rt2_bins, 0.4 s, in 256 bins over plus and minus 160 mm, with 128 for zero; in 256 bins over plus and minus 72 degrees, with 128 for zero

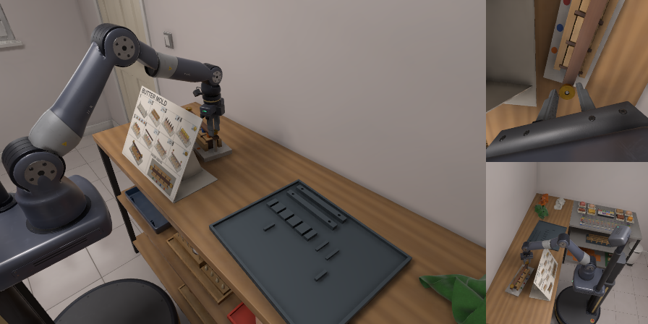R 642 33 121, 0 0 -100, 91 41 0, 37. Base. Camera 70 -781 649, 55 61 -57, 74 -67 0

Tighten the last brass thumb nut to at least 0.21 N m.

0 128 128 128 128 127 219 169 128 128 128
